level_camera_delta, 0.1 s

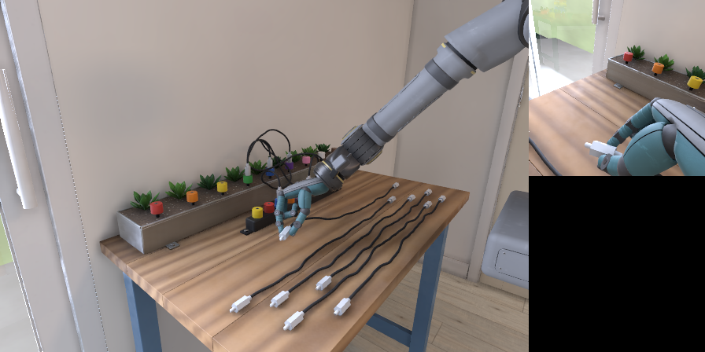R 42 280 551, -25 84 -48, -86 3 50, 3, tips 13 28 104, 13 50 105, 6 37 52. Base. Camera 354, 0 30 95, 100 1 0

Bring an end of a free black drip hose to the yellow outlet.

R497477507519482492497t502511496i501491497m500500500 B500500500
